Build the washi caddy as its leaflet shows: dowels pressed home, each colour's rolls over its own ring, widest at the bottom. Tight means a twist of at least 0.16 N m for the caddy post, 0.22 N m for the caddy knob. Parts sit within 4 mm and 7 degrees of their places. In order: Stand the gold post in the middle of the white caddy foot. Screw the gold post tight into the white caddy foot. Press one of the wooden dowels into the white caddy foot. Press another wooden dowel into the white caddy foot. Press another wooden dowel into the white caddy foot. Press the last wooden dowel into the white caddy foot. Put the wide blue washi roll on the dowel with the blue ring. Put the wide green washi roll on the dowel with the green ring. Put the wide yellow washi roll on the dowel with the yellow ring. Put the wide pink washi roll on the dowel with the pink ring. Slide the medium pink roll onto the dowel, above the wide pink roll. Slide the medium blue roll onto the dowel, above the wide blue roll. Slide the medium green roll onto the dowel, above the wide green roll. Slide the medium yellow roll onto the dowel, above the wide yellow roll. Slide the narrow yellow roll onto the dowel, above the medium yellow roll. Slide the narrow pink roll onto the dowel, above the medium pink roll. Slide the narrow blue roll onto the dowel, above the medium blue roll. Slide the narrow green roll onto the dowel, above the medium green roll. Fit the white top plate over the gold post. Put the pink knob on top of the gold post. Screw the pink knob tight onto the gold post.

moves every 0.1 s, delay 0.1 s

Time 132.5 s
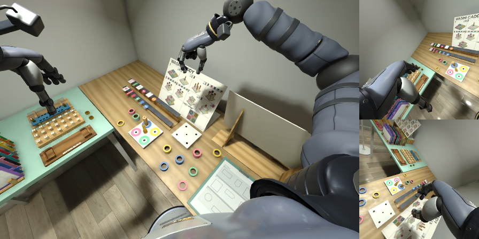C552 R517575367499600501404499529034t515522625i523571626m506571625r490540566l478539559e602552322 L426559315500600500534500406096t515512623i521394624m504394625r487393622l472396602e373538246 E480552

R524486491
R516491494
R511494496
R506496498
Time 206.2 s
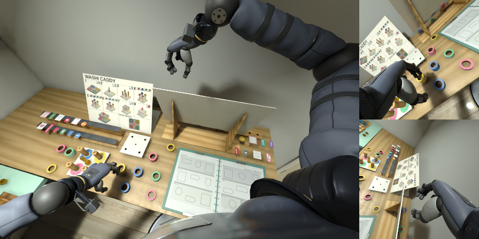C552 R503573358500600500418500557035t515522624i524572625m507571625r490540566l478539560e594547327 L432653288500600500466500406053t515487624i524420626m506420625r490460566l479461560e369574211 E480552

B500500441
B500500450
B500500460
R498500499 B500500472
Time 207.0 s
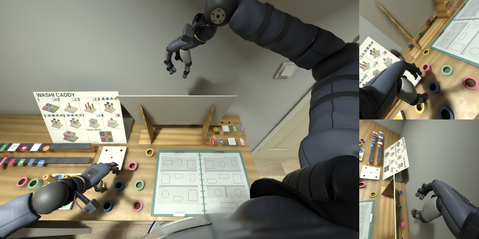C552 R502573358500600500418500557035t515522624i524572625m507571625r490540566l478539560e597547325 L432653288500600500466500406053t515487624i524420626m506420625r490460566l479461560e369574215 E480552

hold
hold
E501500
E515500
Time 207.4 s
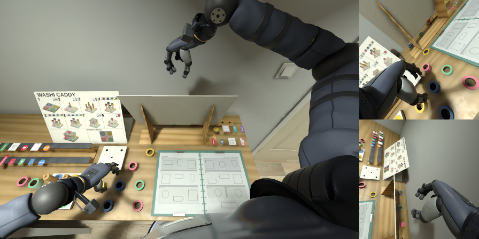C552 R502573358500600500418500557035t515522624i524572625m507571625r490540566l478539560e597547325 L432653288500600500466500406053t515487624i524420626m506420625r490460566l479461560e369574215 E480552

E543500
E577500
E607500
E626500
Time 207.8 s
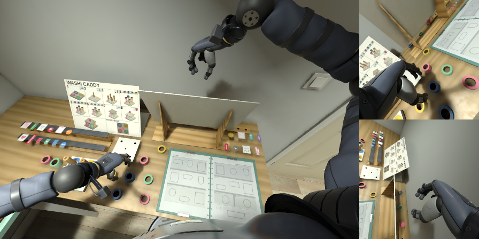C552 R528572355500600500432500573035t515522624i524572625m507571625r490540566l478539560e614547304 L445653302500600500447500415053t515487624i524420626m506420625r490460566l479461560e368574243 E492552

E629500
E616500
E588500
E553500
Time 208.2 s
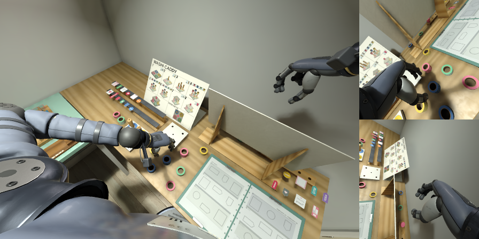C552 R588572325500600500478500598035t515522624i524572625m507571625r490540566l478539560e636547237 L490653321500600500411500454053t515487624i524420626m506420625r490460566l479461560e394574310 E523552

hold
hold
hold
hold
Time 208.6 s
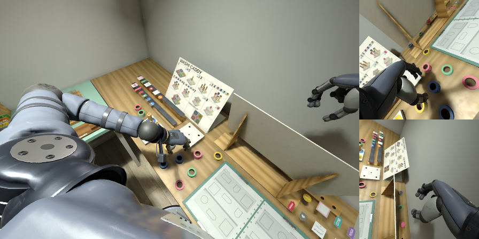C552 R600572313500600500491500600035t515522624i524572625m507571625r490540566l478539560e636547220 L502653322500600500406500466053t515487624i524420626m506420625r490460566l479461560e405574324 E530552

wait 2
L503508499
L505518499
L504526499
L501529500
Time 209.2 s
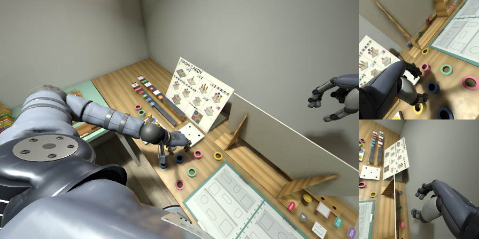C552 R600572313501600500491500600035t515522624i524572625m507571625r490540566l478539560e636547220 L503658322500600500406500466053t515487624i524420626m506420625r490460566l479461560e408578324 E530552

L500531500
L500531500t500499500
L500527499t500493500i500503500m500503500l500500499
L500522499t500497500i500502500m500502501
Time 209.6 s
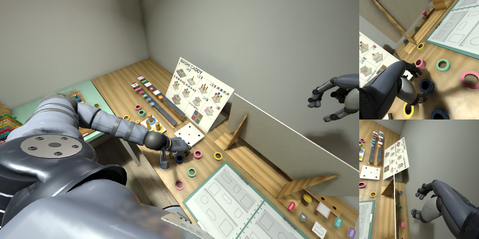C552 R600572313501600500491500600035t515522624i524572625m507571625r490540566l478539560e636547219 L503670322500600500406500466053t515487624i524420626m506420625r490460566l479461560e410584324 E530552

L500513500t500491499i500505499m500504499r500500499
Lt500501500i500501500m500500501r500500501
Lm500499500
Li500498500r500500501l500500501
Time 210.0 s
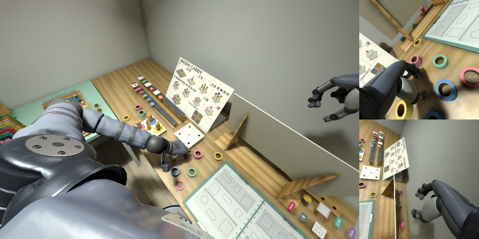C552 R600573313500600500491500600035t515522624i524572625m507571625r490540566l478539560e636547219 L503676322500600500406500466042t515481624i524424625m506423625r490460565l479461559e411587323 E530552

L499498500t500505500i500497500m500497500
L499489498500504500500i500497500
L498479495500509500500
L496476488500520500500e498472512
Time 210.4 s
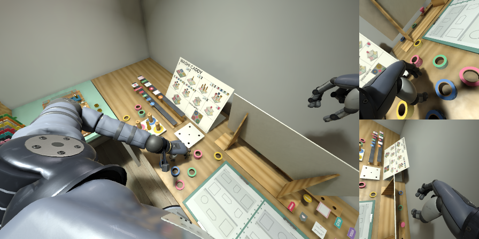C552 R600572313500600500491500600035t515522624i524572625m507571625r490540566l478539560e636547219 L503674322500600500405500468051t515486624i524420625m506420625r490460566l479461560e411586323 E530552

L493478479499530500500e503465517
L492480476499534500500e509463519
L492483476500534500500
L492485477500531500500e521466520
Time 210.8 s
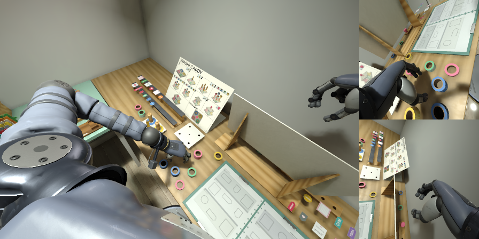C552 R600572313501600500491500600035t515522624i524572625m507571625r490540566l478539560e636547220 L500664313500600500401500513053t515487624i524420625m506419625r490460566l479461560e413568331 E530552

L493488482499525501500e517474515
L496491487499518501500
L498496493499509500500
hold
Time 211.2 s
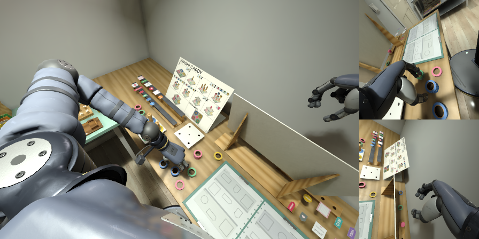C552 R600573313500600500491500600035t515522624i524572625m507571625r490540566l478539560e636547220 L497659306500600500410500543053t515487624i524420625m506419625r490460566l479461560e418561335 E530552

hold
hold
L501510499e501511499
L501522500e502521498
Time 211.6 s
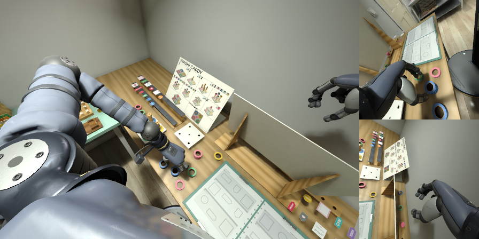C552 R600572313501600500491500600035t515522624i524572625m507571625r490540566l478539560e636547220 L498659306500600500411500545053t515487624i524420625m506419625r490460566l479461560e419561336 E530552

L500528500e501526496
L500529500501500500500t500499500e501526495
L499527500t500493500i500503500m500503500r500500499l500500499e502523495
L500522500t500498500i500502500e502518496
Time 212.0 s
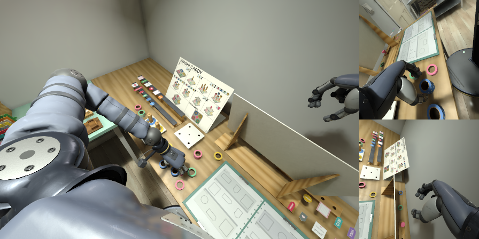C552 R600573313500600500491500600035t515522624i524572625m507571625r490540566l478539560e636547219 L498670305500600500411500545053t515487624i524420625m506419625r490460566l479461560e420570335 E530552

L500512500t500492499i500504499m500504499e500511497
Lt500501500i500501500m500501500e498504498
Ll500500501
L500500500i500499500
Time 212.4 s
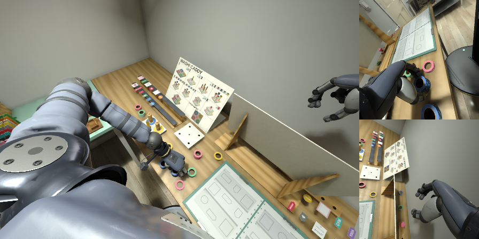C552 R600573313500600500491500600035t515522624i524572625m507571625r490540566l478539560e636547219 L498676305500600500411500545044t515481624i524423625m506423625r490460566l479461559e420575334 E530552

Lt500497500i500504500m500504500
Lt500495500i500505500m500505500
Lm500505500
Lt500496500i500505500m500505500
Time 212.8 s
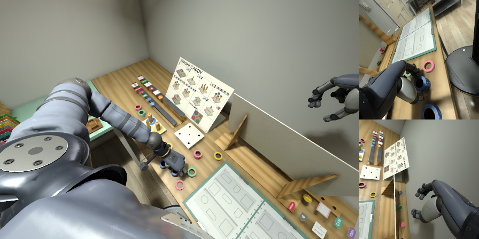C552 R600572313500600500491500600035t515522624i524572625m507571625r490540566l478539560e636547219 L498676305500600500411500545040t515481624i524426625m506426626r490460566l478461560e420575334 E530552

Lt500499500i500501500m500501500
Lt500494499i500502499m500502499r500499499l501500498
Lt501489498i499504499m500504498r500500497
Lt501488498m500505498l501500497
Lt501488498i499506499m500506498r500500497l501500497
Lm500506499r500500497
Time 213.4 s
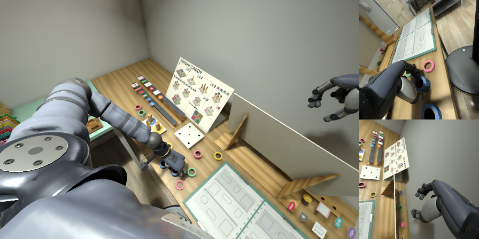C552 R600572313501600500491500600035t515522624i524572625m507571625r490540566l478539560e636547219 L498676305500600500411500545038t515479624i524427625m506427625r490460563l479461558e420575334 E530552

L500498500r500500497l501500498
L500487500r500500497l500500498
L499475502
L495467511500499500500r500499497l500500498
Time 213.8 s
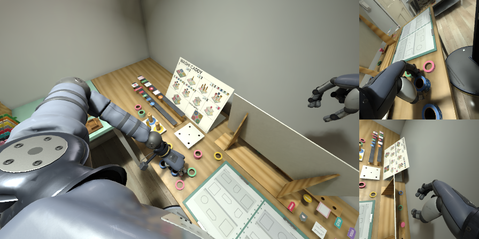C552 R600573313500600500491500600035t515522624i524572625m507571625r490540566l478539560e636547219 L498674305500600500411500545037t515479624i524427625m506427625r491460560l479461555e419574333 E530552

L489464521500498500500e474478489
L484463532499498500500l500499498e468479483
L479465540499497500500e470480481
L477470545500497500500r499499499
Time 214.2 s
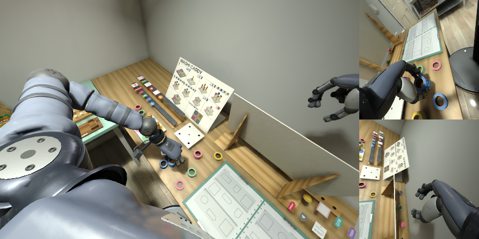C552 R600572313500600500491500600035t515522624i524572625m507571625r490540566l478539560e636547220 L492656317500600500410500543037t515479624i524427625m506427625r491459557l479460552e405562327 E530552

L476476548500497500500
L476485550500497500500t500489498r499499499l500499499
L475494552500497501500
L473499553500497501500
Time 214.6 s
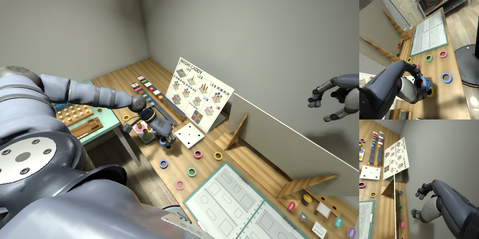C552 R600572313500600500491500600035t515522624i524572625m507571625r490540566l478539560e636547220 L483648335501600500408500539037t515479624i524427625m506427625r490459557l479460552e399559322 E530552

L473500554500497500500r500498499l500499499
L473500555500497500500e509502508
L473501555500497501500e514501513
L474501553500496501500
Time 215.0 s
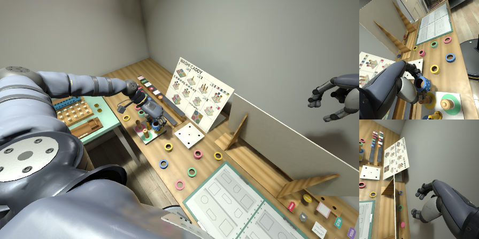C552 R600573313501600500491500600035t515522624i524572625m507571625r490540566l478539560e636547219 L469648362501600499406501534037t515479624i524427625m506427625r490457556l478458551e403560325 E530552

L475500550
L480499539501498500500
L486500526501498500500
L493500513
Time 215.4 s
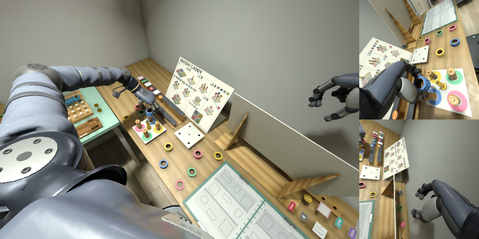C552 R600572313500600500491500600035t515522624i524572625m507571625r490540566l478539560e636546219 L461647379501600499405501531037t515479624i524427625m506427625r490457556l478458551e408562329 E530552

L498500504
hold
hold
L498509501
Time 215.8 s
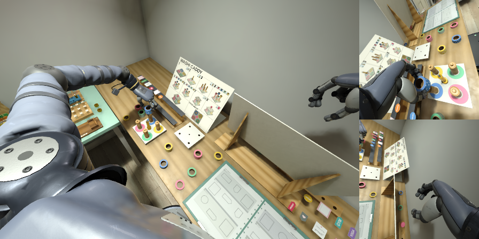C552 R600572313501600500491500600035t515522624i524572625m507571625r490540566l478539560e636546220 L459647383501600500405501530037t515479624i524427625m506427625r490457556l478458551e410563330 E530552

L495520502500500501500
L497527502
L499529501
L500530500
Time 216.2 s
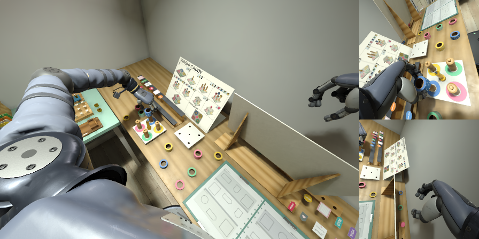C552 R600572313501600500491500600035t515522624i524572625m507571625r490540566l478539560e636546220 L457654384500600500404500530037t515479624i524427625m506427625r490457556l478458551e413566332 E530552

L500529500
L500526499
L500522499t501492499i500504500m500505499e509519497
L500513500t500497500i500501500m500502500
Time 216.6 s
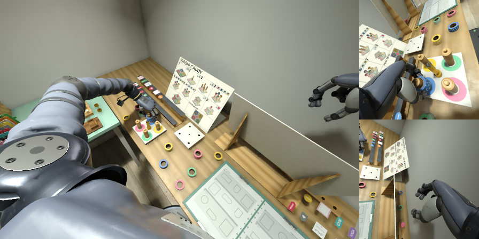C552 R600572313501600500491500600035t515522624i524572625m507571625r490540566l478539560e636546220 L457668384500600500405500530037t515479624i524427625m506427625r490457556l478458551e419577332 E530552

Lt500501500i500499500m500499500
Lt500502500i500498500m500498500
Lt500503500i500496500m500496500
Lt500504500i500495500m500496500
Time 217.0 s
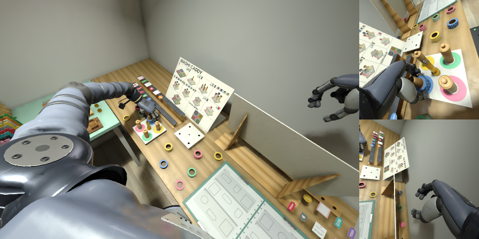C552 R600573313501600500491500600035t515522624i524572625m507571625r490540566l478539560e636547219 L457671384500600500405500530041t515481624i524426625m506426626r490457556l478458551e420579332 E530552

L500500500t500505500i500495500m500494500r500502504l501502504
Li500496500l500501503
Lr500502507l501502506
Ll500501502
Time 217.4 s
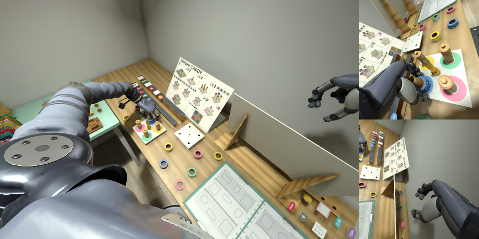C552 R600572313500600500491500600035t515522624i524572625m507571625r490540566l478539560e636547219 L457671384500600500405500530051t515486624i524421625m506420626r490458558l478460553e420579332 E530552

Lr500500503l501502503
Lr500500502l501501503
Lr500500502
Lr500500502
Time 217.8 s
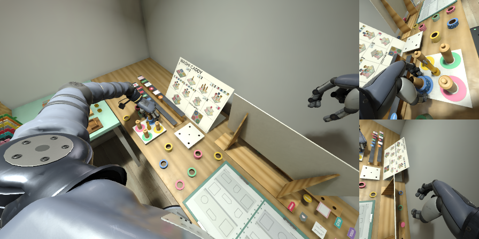C552 R600572313501600500491500600035t515522624i524572625m507571625r490540566l478539560e636547219 L457671384500600500405500530053t515487624i524420625m506419626r490459564l479462558e420579332 E530552

Lr500500502
L500498500l500499501
L500489500r500501501
L500478500
L500466500
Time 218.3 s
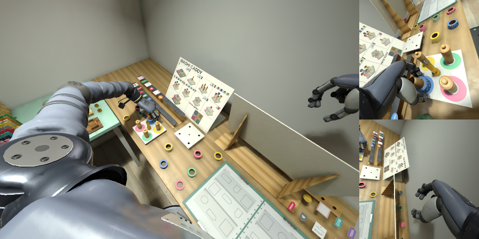C552 R600573313500600500491500600035t515522624i524572625m507571625r490540566l478539560e636547219 L457668384499600500404500530053t515487624i524420625m506419626r490460566l479461559e417575332 E530552

L499461500500499500500
L495469504500498499500
L490482509500494499500
L485494515499482500500
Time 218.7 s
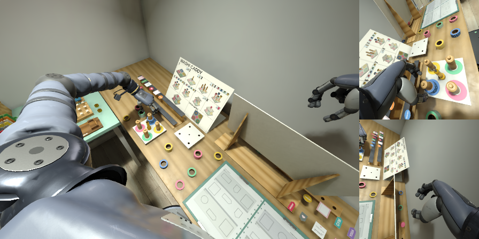C552 R600572313500600500491500600035t515522624i524572625m507571625r490540566l478539560e636547220 L457655385500600501404500528053t515487624i524420625m506419626r490460566l479461560e412569330 E530552

L481503519499470500500e489495493
L478508521500464500500e487495491
L478509521501461500500e486497490
L480509519501463500500e488497491
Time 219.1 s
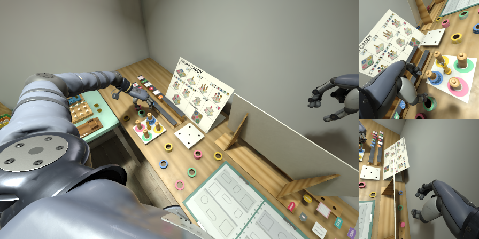C552 R600573313500600500491500600035t515522624i524572625m507571625r490540566l478539560e636547219 L449654392500600500401500489053t515487624i524420625m506419626r490460566l479461560e407568327 E530552

L482508517501467500500
L487507513500475500500
L491505508500484500500
L496502504501492500500
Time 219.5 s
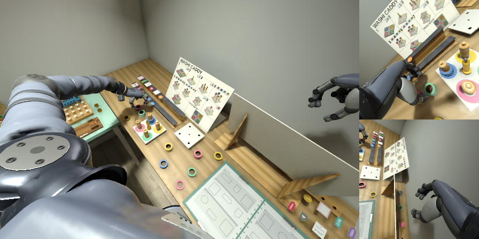C552 R600572313500600500491500600035t515522624i524572625m507571625r490540566l478539560e636547220 L441658400500600500417500444053t515487624i524420625m506419626r490460566l479461560e404567325 E530552

hold
hold
hold
hold
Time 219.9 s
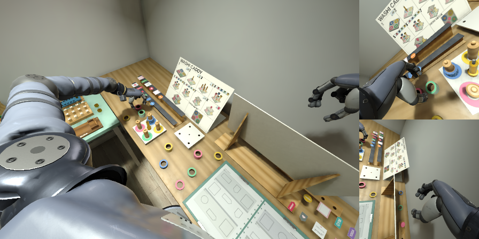C552 R600572313501600500491500600035t515522624i524572625m507571625r490540566l478539560e636547220 L440658401500600500421500438053t515487624i524420625m506419626r490460566l479461560e403567324 E530552

L501511499
L501522498
L501528498e509522501
L500530500m500501500e511527499
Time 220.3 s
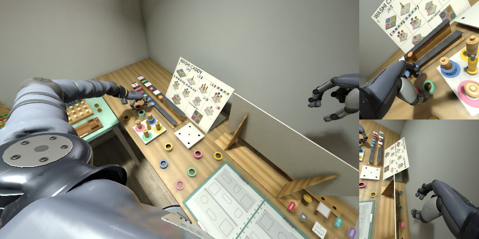C552 R600572313500600500491500600035t515522624i524572625m507571625r490540566l478539560e636547220 L440665400500600500421500439053t515487624i524420625m506419626r490460566l479461560e405569325 E530552

L499528500t501495500i500502500m500503499r500500499l500500499e511527499
L500522499t500498500r500499500l500501500e509521498
L500512499500500501500t500496500i500502500r500500499e505512498
Lt500501500m500501500r500500501l500500501e502504500
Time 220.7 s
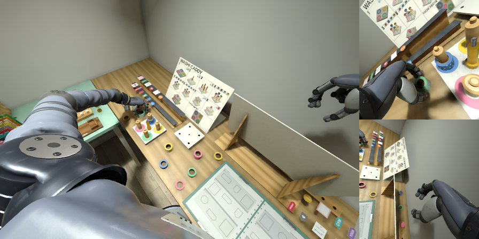C552 R600572313501600500491500600035t515522624i524572625m507571625r490540566l478539560e636547219 L440676400500600500421500439048t515484624i524421625m506421625r490460566l479461559e410582324 E530552

L500500500
hold
L500500500t500496500i500504500m500504500
Li500505500
Lt500495500i500505500m500504500
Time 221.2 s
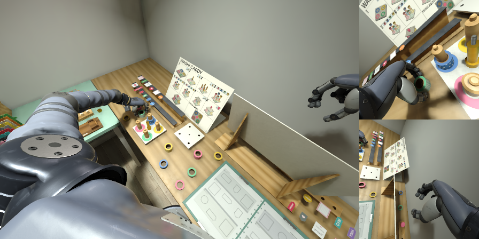C552 R600573313501600500491500600035t515522624i524572625m507571625r490540566l478539560e636547219 L440676400500600500421500439045t515483624i524423625m506424625r490460566l478461560e410582324 E530552

Lt500496500i500505500m500504500
Lt500501500i500501500m500504500
Lt500501500m500501500
Lt500495499i499502500r500500499l500500499
Lt501489498i499504499m500502499r500500497l501500497
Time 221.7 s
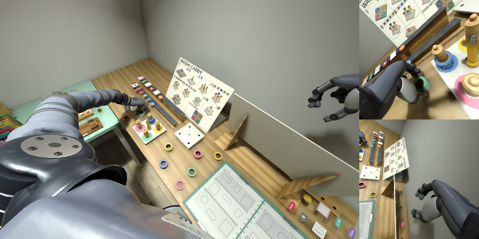C552 R600572313500600500491500600035t515522624i524572625m507571625r490540566l478539560e636547219 L440676400500600500421500439040t515482625i524427626m506427625r490460566l478461560e410582324 E530552

Lt501488498i499505499m500503499
Li500506499m500505499r500500497
L500498500r500500497l501500497
L500488500i500507499r500500497
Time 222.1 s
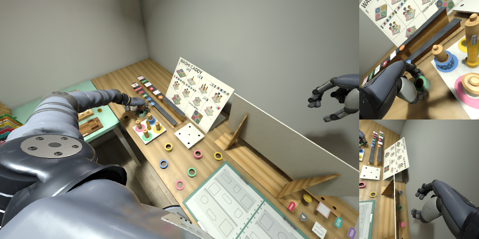C552 R600572313501600500491500600035t515522624i524572625m507571625r490540566l478539560e636547219 L440676400500600500421500439038t515480624i524427625m506427625r490460563l479461557e410581324 E530552

L501476499t501490499r500500497
L503464491500499500500r500500497l500500498
L506457481t501489498i499506499l500500498
L508454473500498499500t501488498r500499497l500500498
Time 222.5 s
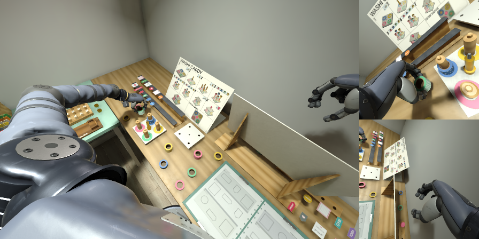C552 R600573313500600500491500600035t515522624i524572625m507571625r490540566l478539560e636547219 L441664397499600500422500438037t515480624i524428625m506428625r490460560l479461554e404574322 E530552

L511454467500497499500l500499498
L513457464
L514463463499498500500
L514477460499498500500r499499499l500499499
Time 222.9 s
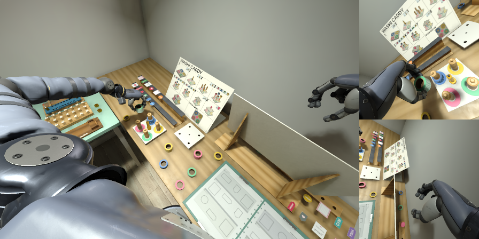C552 R600572313500600500491500600035t515522624i524572625m507571625r490540566l478539560e636547220 L446645383500600501424501435037t515480624i524427625m506427625r491459557l479460552e391558313 E530552

L515490457499498500500
L516505454499498500500
L516515456499498500500r500498499l500499499
L513517466499498499500
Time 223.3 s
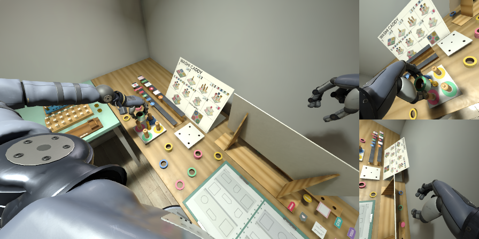C552 R600572313500600500491500600035t515522624i524572625m507571625r490540566l478539560e636547220 L452643364499600501426500433037t515480624i524427625m506428625r490458556l478459551e385552304 E530552

L508514477
L504508488
hold
hold
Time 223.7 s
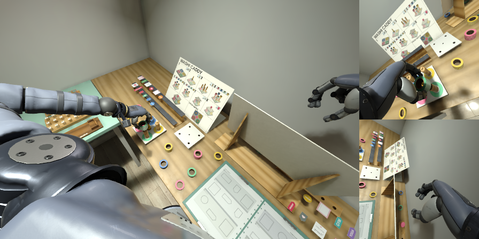C552 R600572313501600500491500600035t515522624i524572625m507571625r490540566l478539560e636547219 L455647356500600500427500432037t515480624i524427625m506428625r490457556l478458550e385552303 E530552

hold
L500511499
L501522499
L501528499
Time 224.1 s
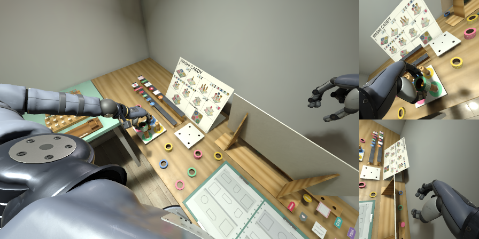C552 R600572313501600500491500600035t515522624i524572625m507571625r490540566l478539560e636547220 L456652356500600500427500432037t515480624i524427625m506428625r490457556l478458550e386554306 E530552

L500529500
L499529500
L500528500
L500525500
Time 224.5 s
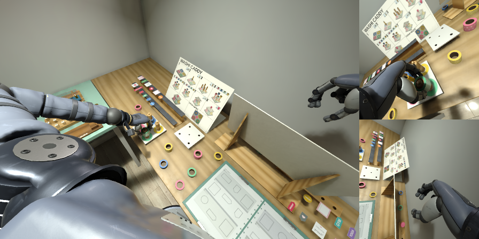C552 R600572313501600500491500600035t515522624i524572625m507571625r490540566l478539560e636547219 L456664355500600499427500432037t515480624i524427625m506428625r490457556l478458550e389558309 E530552

L500521500t501492499i499505499m500504499
L500512500t500497500i500502500m500501500
Lt500501500i500499500m500499500
Lt500502500i500498500m500498500
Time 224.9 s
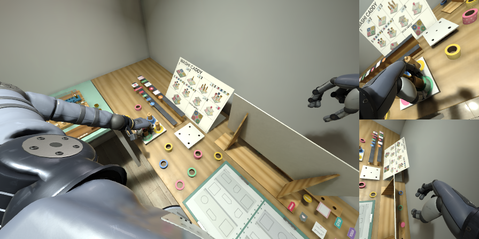C552 R600573313501600500491500600035t515522624i524572625m507571625r490540566l478539560e636547219 L456671355500600500427500432039t515481625i524427626m506427625r490457556l478458550e391564312 E530552

Lt500503500i500496500m500496500
Lt500504500i500495500m500495500
Lt500505500i500494500m500494500r500502504l500502504
Lr500501504l500501503
